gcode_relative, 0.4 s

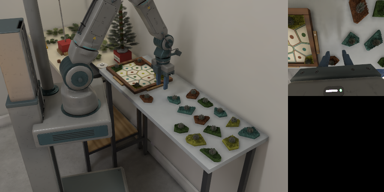R 443 118 850, 0 0 -100, 44 -90 0, 40. Camera 96 -1091 1621, 17 81 -55, 98 -21 -1

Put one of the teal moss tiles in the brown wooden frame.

G91 G1 X38.8 Y-37.6 Z-8.5 A-0.1 B-0.4 C10.9 S40.4
